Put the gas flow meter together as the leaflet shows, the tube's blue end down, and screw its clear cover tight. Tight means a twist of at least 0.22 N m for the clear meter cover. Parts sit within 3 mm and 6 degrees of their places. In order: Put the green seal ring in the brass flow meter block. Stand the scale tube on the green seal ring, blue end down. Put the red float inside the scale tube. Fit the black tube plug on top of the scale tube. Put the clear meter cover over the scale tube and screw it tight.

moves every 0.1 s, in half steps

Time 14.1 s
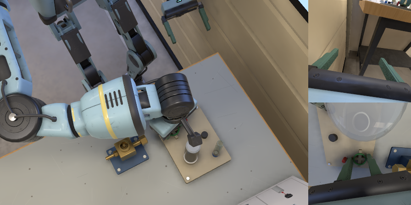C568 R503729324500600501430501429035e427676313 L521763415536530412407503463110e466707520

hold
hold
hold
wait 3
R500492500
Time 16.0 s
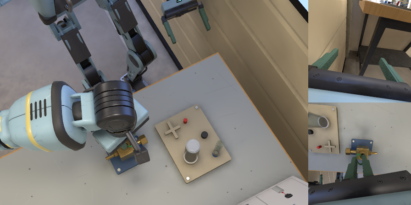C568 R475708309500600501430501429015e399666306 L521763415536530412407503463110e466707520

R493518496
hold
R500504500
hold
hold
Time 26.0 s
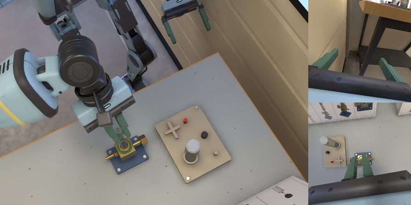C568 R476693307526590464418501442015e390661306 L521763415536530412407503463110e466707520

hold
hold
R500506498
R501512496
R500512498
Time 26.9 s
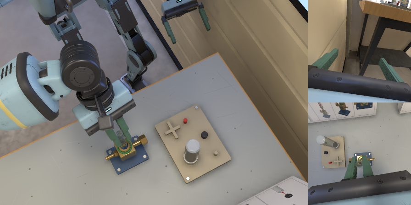C568 R476696307526590464418501442015e389663307 L521763415536530412407503463110e466707520

R500512500
R500512500
R500508500
R500504500
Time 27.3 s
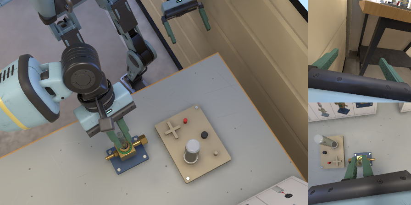C568 R476698307526590464418501442015e389664307 L521763415536530412407503463110e466707520

R500504500
hold
hold
R500504500502500500511
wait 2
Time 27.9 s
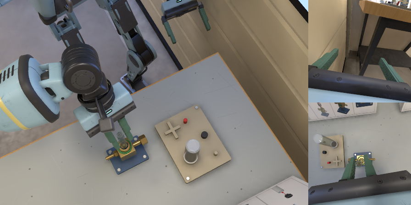C568 R476699307526590465418501442026e389664307 L521763415536530412407503463110e466707520

hold
hold
R500500500
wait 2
R500486500
R500470500
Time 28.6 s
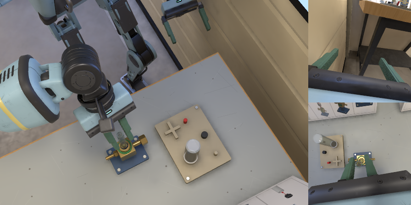C568 R476698307526590465418501442026e389664307 L521763415536530412407503463110e466707520

R504450501500498500500e507470496
R511444507500494502500
R538462522500482502500
R566492540500470502500
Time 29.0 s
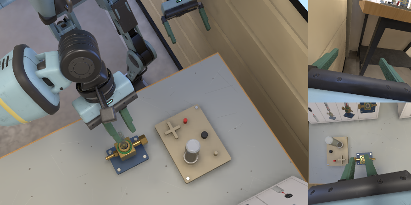C568 R479688309528590466422500437026e393659306 L521763415537530412407503463110e466707520

R577516544501464502500
R576528544502460500500
R566536540500460500500
R561538538500460500500
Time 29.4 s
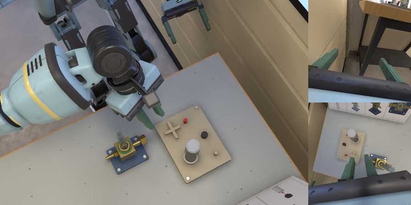C568 R495693318535590476443500418026e406662306 L521763415537530412407503463110e466707520

R557542535501462502500
R553546534501462502500
R549554533502462500500
R544560530500462500500e525524508
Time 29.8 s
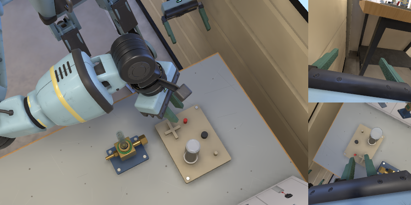C568 R507703325539591487468501405026e414668308 L521763415537530412407503463110e466707520

R533566523500466500500
R527564517500470500500
R515560512502476500500
R508552508500482500500
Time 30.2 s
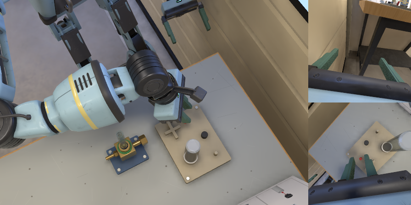C568 R513717330540591497490501400026e417673309 L521763415536530412407503463110e466707520

R503538503500490500500
R502524500500494500500
R500512500
hold
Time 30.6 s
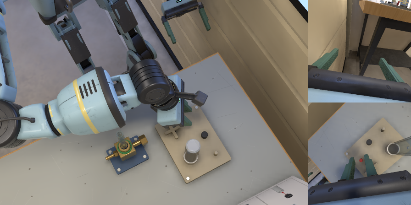C568 R513723330540591499496501400026e417676310 L521763415536530412407503463110e466707520

hold
hold
Re500476494
Re501454488
R498500500e503446488
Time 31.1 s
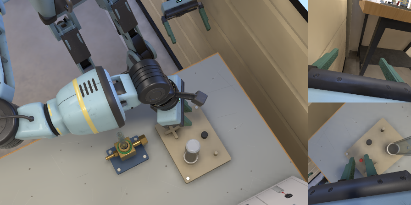C568 R513723330541591499496501400026e417672309 L521763415536530412407503463110e466707520

Re504448491
Re506448493
Re507448496
R500500500e507456498
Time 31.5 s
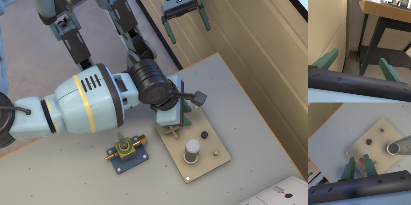C568 R513723330541591499496501400026e418660307 L521763415537530412407503463110e466707520

Re504476499
hold
R500498498
hold
hold
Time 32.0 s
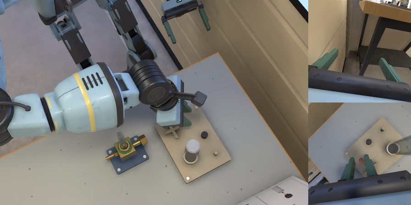C568 R513723330541591499496501400026e419657307 L521763415536530412407503463110e466707520

R500506500500504500500
R500512498500510498500
R500518498500512498500
R500518498500512498500
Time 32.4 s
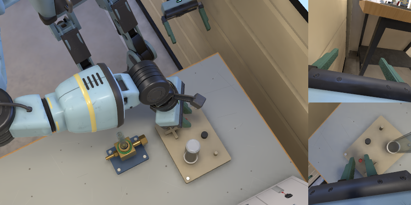C568 R513725330541591497490501400026e419659307 L521763415536530412407503463110e466707520

R500516500
R500512500
hold
hold
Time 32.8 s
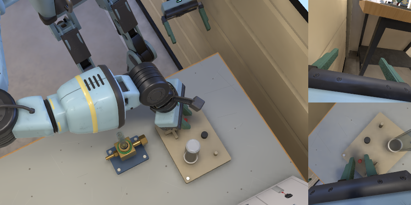C568 R513727330542591496487501401026e419661308 L521763415536530412407503463110e466707520

R500500500500500500474
hold
hold
hold
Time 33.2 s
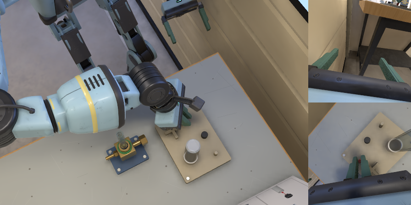C568 R513727330542591496487501401009e419661308 L521763415536530412407503463110e466707520

hold
hold
R500490500500502500500
R499478498
R491464494500506500500
